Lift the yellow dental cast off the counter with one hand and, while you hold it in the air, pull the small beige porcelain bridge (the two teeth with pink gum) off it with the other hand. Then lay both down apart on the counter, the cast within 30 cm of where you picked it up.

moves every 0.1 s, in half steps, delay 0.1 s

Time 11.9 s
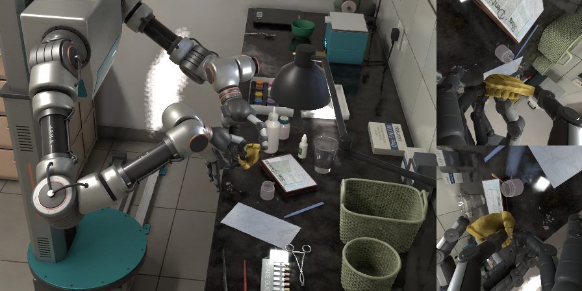C534 R522725566565568533436573475005t500489645i523592638m500512647r477592638e419713503 L529721570534562429569432474069t500546645i523422645m500458647r477422645e492717687

R497498501i500496502r500496502
R496496500i500496502r500494503
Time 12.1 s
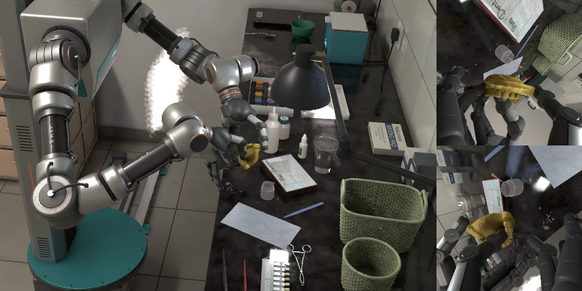C534 R522725566565568533436573475005t500489645i523588640m500512647r477588640e419713503 L529721570534562429569432474069t500546645i523422645m500458647r477422645e492717687

R494494499i500499501
R492492498i500497501r500494503
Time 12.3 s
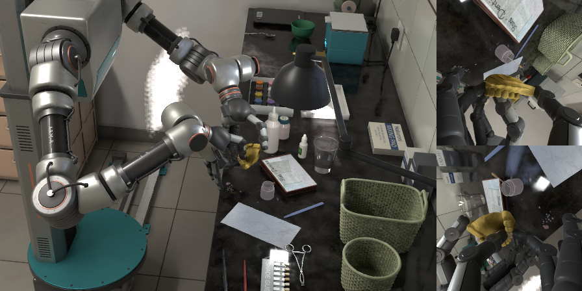C534 R521724566565568533436573475005t500489645i523586642m500512647r477586641e419713503 L529721570534562429569432474069t500546645i523422645m500458647r477422645e492717687

R489490499
R487488500i500500499
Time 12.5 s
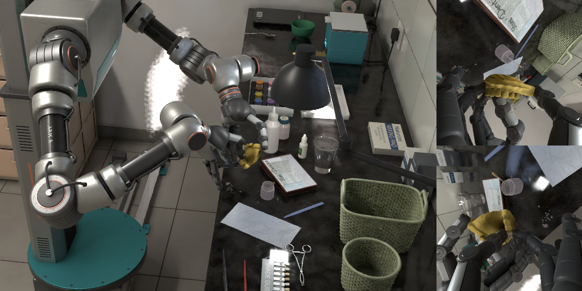C534 R520724566565569533436573475005t500489645i523586641m500512647r477582643e418712503 L529721570534562429569432474069t500546645i523422645m500458647r477422645e492717687

R485486499i500498501
R485488499
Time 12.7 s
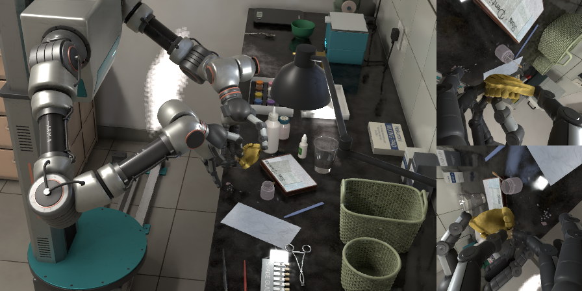C534 R519722566565568533436573475005t500489645i523584642m500512647r477580644e417710502 L529721570534562429569432474069t500546645i523422645m500458647r477422645e492717687

R491492500
hold
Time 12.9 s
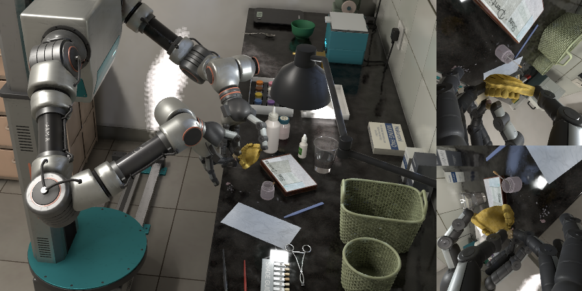C534 R517721566565568533436573475005t500489645i523583643m500512647r477580644e416709501 L529721570534562429569432474069t500546645i523422645m500458647r477422645e492717687

hold
hold
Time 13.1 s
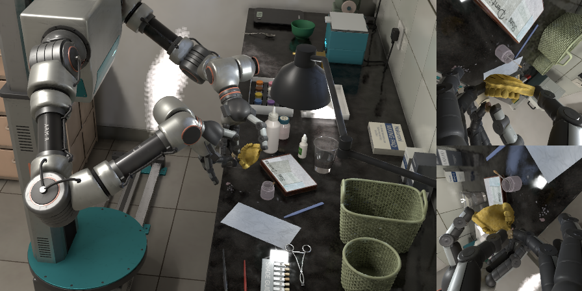C534 R517720566565568533436573475005t500489645i523582644m500512647r477580644e416709501 L529721570534562429569432474069t500546645i523422645m500458647r477422645e492717687

R499498488 L499500502
R495496473502502501500 L498502504
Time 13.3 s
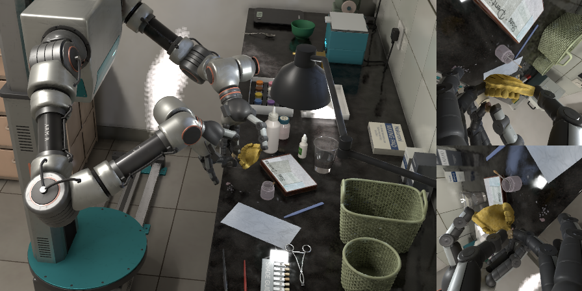C534 R517720566565568534436573475005t500489645i523582644m500512647r477580644e416709501 L529721570534562429569432474069t500546645i523422645m500458647r477422645e492717687

R494494448509510504500 L497508505497496507500
R495492427520518509500 L497512507494490517500
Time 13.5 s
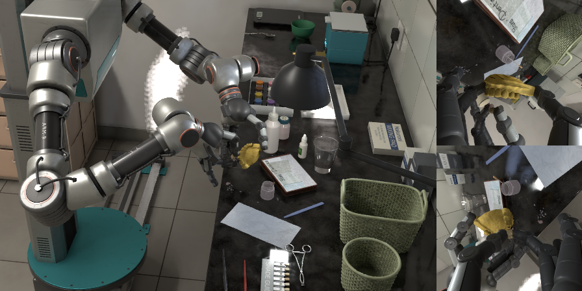C534 R516720562565568533435573478005t500489645i523582644m500512647r477580644e414708500 L529721571534562429569433475069t500546645i523422645m500458647r477422645e492717688

R498494417534530516500 L496516509489484528500
R500498416546542524500 L496520509486478540500
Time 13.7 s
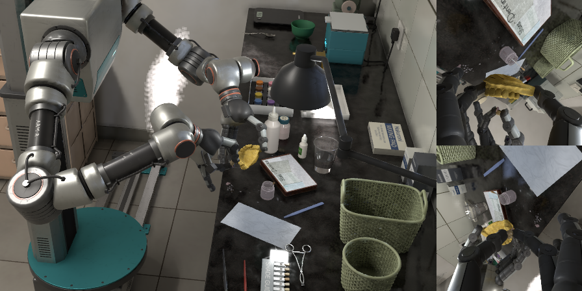C534 R516719553565568535430571490005t500489645i523582644m500512647r477580644e409704498 L529723572532562429576438480069t500546645i523422645m500458647r477422645e491719688

R502504417552548527500t500507497i500498501m500488495 L498526510486476544500e470536493
R504510418552550527500t500508496m500486494r500498501 L498528508486476544500e469534492
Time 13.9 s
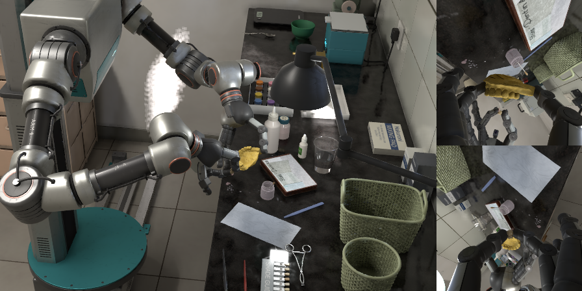C534 R516719544564568537424563516005t500489645i523582644m500512647r477580644e404703497 L528725573528563428586450490069t500546645i523422645m500458647r477422645e489722688

R506514418549548528500t500509496m500484493 L497530505486476544500
R507518419549548528500t500510495i500498501m500482492 L498530504487476545500
